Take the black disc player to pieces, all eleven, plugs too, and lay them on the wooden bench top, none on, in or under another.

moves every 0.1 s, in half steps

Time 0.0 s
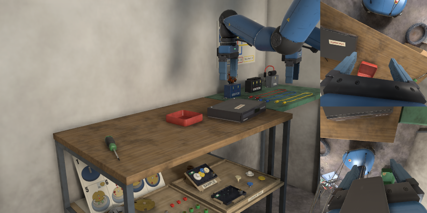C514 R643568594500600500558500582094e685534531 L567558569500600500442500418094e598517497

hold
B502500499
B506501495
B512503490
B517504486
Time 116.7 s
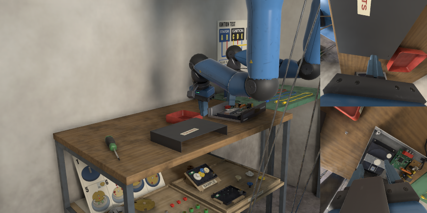C514 R579594610495600505509495599061e645549561 L543595568512595527429489569000e574550482

R542498563496536499500 L581498578509498487500
R541498561496538499500 L579500578509500487500
R541498561497538497500 L579500578508500485500
R542498563497538497500 L579498578508498485500
R542498563497538497500 L581498578507498488500
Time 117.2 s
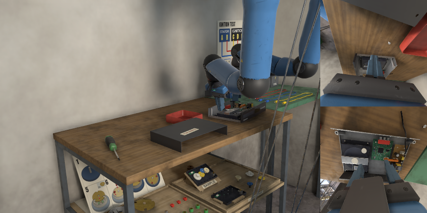C514 R590594628498600502544499590061e644548567 L565595589522591534427493568000e571550491

R538498558497534497500 L581498578507498488500
R537498552498532499500 L579498578509498487500
R527500540498524499500 L579498578509498487500
R520504528499518498500 L581498578507498486500
R513510519499512498500 L578498576507498486500
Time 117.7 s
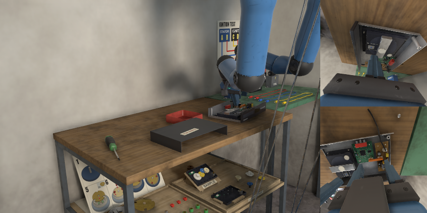C514 R598594640500600500564500577061e642547573 L587595611532586540425497566000e571548506

R507516511499506498500 L574498573507498488500
R503520505 L562498562506500490500
R502522501500502500500 L545496544504500493500
R500514500 L523496525
R499506498
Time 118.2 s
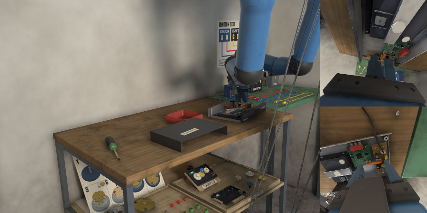C514 R599599641500600499566500575061e642547574 L600595623537582543424500565000e574544518

L500500500502500499500
hold
hold
hold
hold
R500510500 L499520498
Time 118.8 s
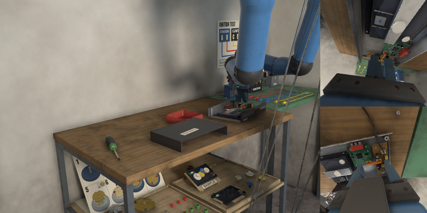C514 R599599641500600500566500575061e642547574 L600595623537582543424500566000e574544517

R499518498 L499542498
R499520498 L499554498
R500518500 L500554500
R500514500 L500540500
R500512500 L500524500
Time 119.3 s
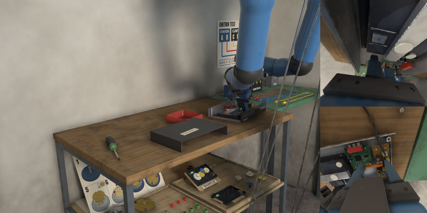C514 R598604641500600500566500575061e642547574 L600608623537582543424500566000e574544519

R501512498 L499516498
R503510497 L500514500
R503506497
hold
hold
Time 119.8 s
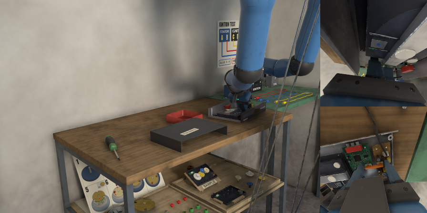C514 R599606640500600500566500575061e643547573 L600610623537582544424499566000e574543519

hold
R499500502
R499500502500500500460
R500500500500500500460
R500500500500500500460
hold
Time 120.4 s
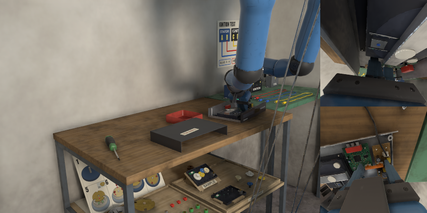C514 R599606640500600500566500575057e643547573 L600610623538582544424500566000e574543519

R501500502500500500460
R498500501500500500490
R498500501500500500490
R498496501500500500490
R498492501
R498488501
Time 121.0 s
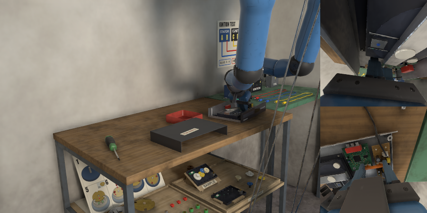C514 R599606640500600500566500575052e643547573 L600610623538582544424500566000e574543519

R498482501
R501484502
R501482502
R501472502
R501464502
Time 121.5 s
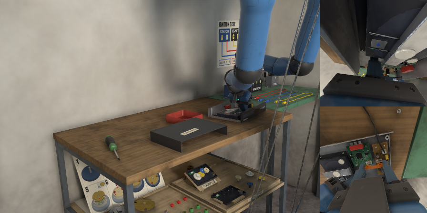C514 R599599640500600500566500575052e642547573 L600610623538582544424500566000e574543519

R500474500
hold
hold
hold
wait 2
R499502504
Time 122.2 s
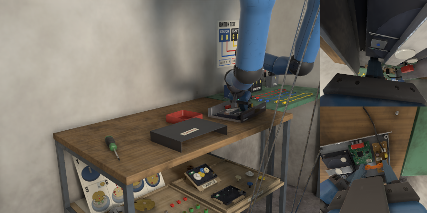C514 R599597640500600500566500575052e642547574 L600610623538582544424500566000e574543519

hold
hold
hold
R519490487
R542482472
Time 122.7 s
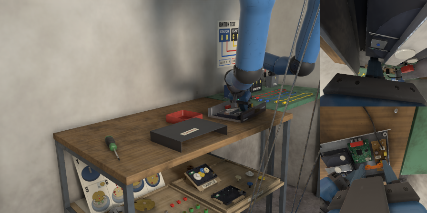C514 R602596638500600500566500575052e643547572 L600610623538582544424500566000e574543519

R563488458
R577498448
R584502444
R579504448
R563516458
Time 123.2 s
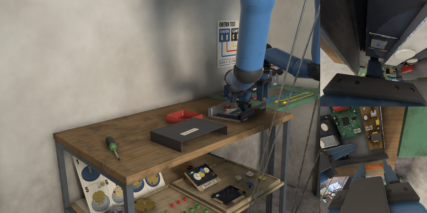C514 R622595624500600500566500575052e655550555 L600610623537582544424499566000e574543519

R546530469
R526552483
R509566495
R501556502
R499536502
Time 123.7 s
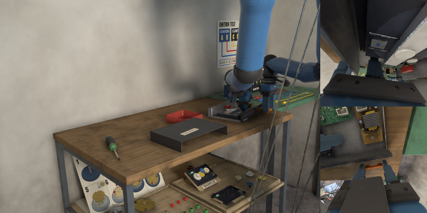C514 R627609621500600500566500575052e658550548 L600610623537582544424500565000e574543519

R500522500
R500514500
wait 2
R501502502500500500514
R501502502500500500510
hold
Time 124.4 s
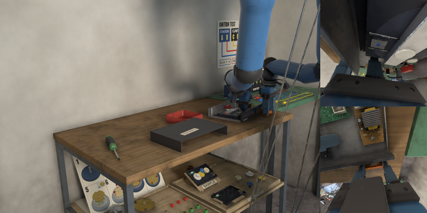C514 R627611621500600500566500575052e658550547 L600610623537582544424500565000e574543519

hold
hold
hold
R498498501
R498484501
R500470500
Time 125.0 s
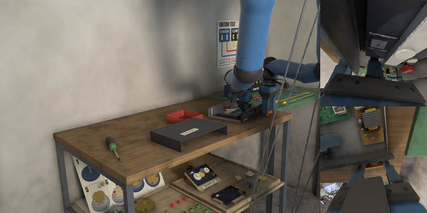C514 R627610621500600500566500575062e658550547 L600610623537582544424500565000e574543519

R501462502
R501460502
R501474502
hold
hold
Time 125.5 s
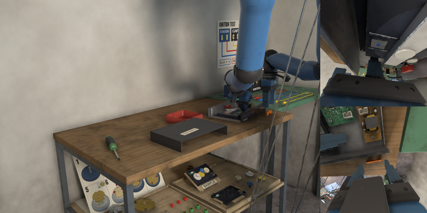C514 R627602621500600500566500575062e658550548 L600610623537582544424500566000e574543519

R497476503500500500460
R492454508500500500460
R480460524500500500460
R464476543
R446490562498500501460
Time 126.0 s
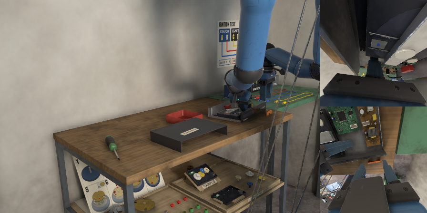C514 R623594626500600501566500575044e655550554 L600610623537582544424499565000e574543519

R435498575
R430500579
R432500578
R435498575
R443500565
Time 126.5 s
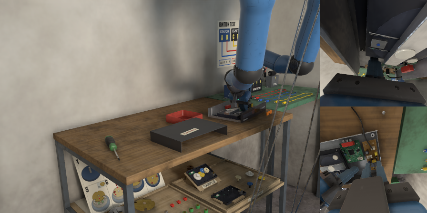C514 R605594647500600499566500575019e642546578 L600610623538582544424500565000e574543519

R459506548
R475512530
R488522516
R495528505
R499520502
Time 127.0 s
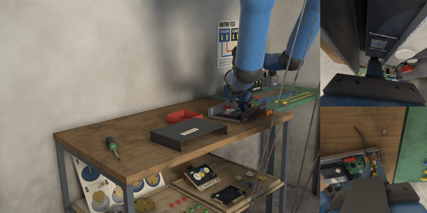C514 R598598654500600500566500575019e637543585 L600610623538582544424500566000e574543519

R501510502
hold
hold
hold
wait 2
R497514503
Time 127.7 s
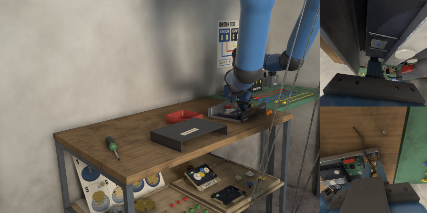C514 R598599654500600500566500575019e638543585 L600610623538582544424500566000e574543519

R495526505
R497526505
R499522502
R501520498
R505518497
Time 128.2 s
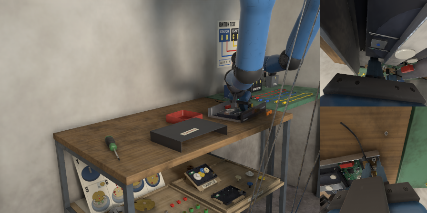C514 R597605654500600500566500575019e637543585 L600610623537582544424500565000e574543519

hold
R502506499
hold
hold
R501502502500500500481
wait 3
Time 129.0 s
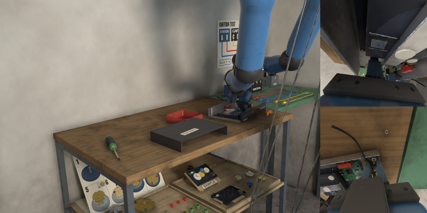C514 R598607654499600500566500575019e638543585 L600610623537582544424500565000e574543519

hold
R501502504 L499508498
hold
R501498504
R501494504
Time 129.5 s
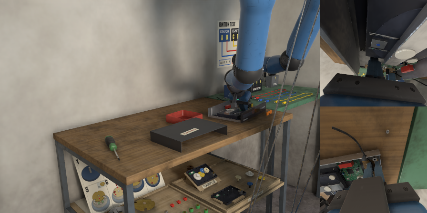C514 R598606654499600500566501575011e638543585 L600610623538582544424500565000e574543519

R501490504
R501486502
R501486502
R501486502
R498472501
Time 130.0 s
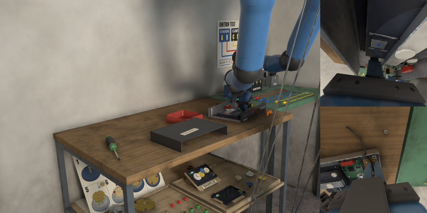C514 R598603654500600500566500575011e638543585 L600610623537582544424499566000e574543519

R498452501
R500446500
R501450502
R501468502
hold
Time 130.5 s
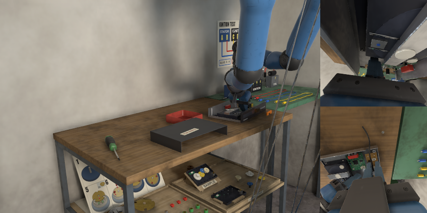C514 R598591654500600500566500575011e637543585 L600610623538582544424499566000e574543519

hold
hold
hold
R481490515
R462482529
R445488542
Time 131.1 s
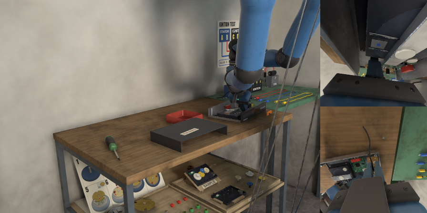C514 R592589658500600500566500575011e634541589 L600610623537582544424499565000e574543519

R432498549
R436508548
R450520538
R471542522
R488562509
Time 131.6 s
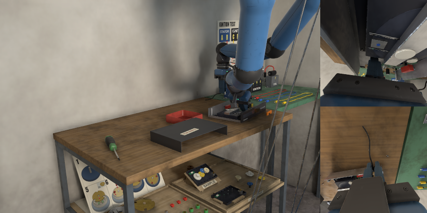C514 R579595668500600500566500575011e624530601 L600610623538582544424500566000e574543519

R499576502
R501576502
R501556502
R500534500
R500520500
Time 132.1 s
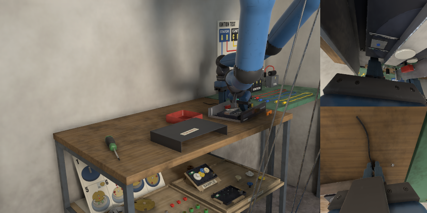C514 R579610668500600500566500575011e622527604 L600610623538582544424500565000e574543519

R500512500
hold
hold
hold
R500502500499500498514
R500502500499500498508
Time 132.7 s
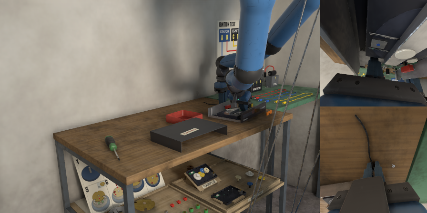C514 R579611668500600500566500575013e621527605 L600610623538582544424499565000e574543519

R501502502500500500500
hold
R500500500
hold
hold
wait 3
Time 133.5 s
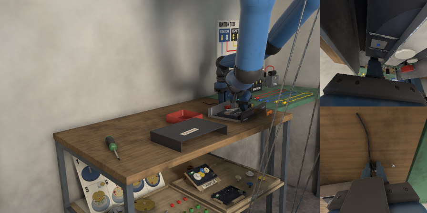C514 R579611668500600500566500575019e621527605 L600610623538582544424500565000e574543519

R501472502 L499482498498502501537
R501444502 L499456496
R501428496498496501500 L488442495492500508500
R505426486497490503500 L476450486481500515500
R512448468492470508500 L462468481473500522500
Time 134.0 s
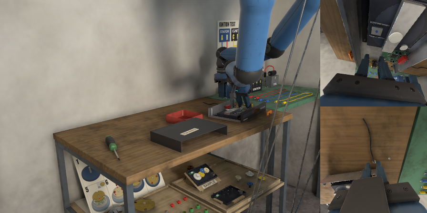C514 R579597667499600499563501578019e624531601 L597600621533587538425500566035e574543519

R521478447487450514500 L450484476468500529500
R527496433485436521500 L446490475465500532500
R531504421484428527500 L448490475463500533500
R532504417487424530500 L454492475466500528500
R532504417490424534500 L461494479473500524500
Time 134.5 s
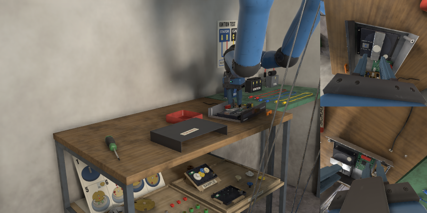C514 R587595648484597482506519598019e635541589 L584596614508599508425500566037e574539529

R530502419491426538500 L474506486483500515500
R530502418494428541500 L488518493492500508500
R530502419499432542500 L495516497
R531502423499436544500 L499508498
R524500436500448539500
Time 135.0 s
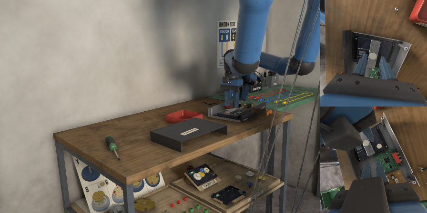C514 R595595626466586462438510578019e646547575 L580599612500600500425500566037e575537532

R517500454501462529500
R510500475502480514500 L500500500
hold
hold
R501502502500500500500
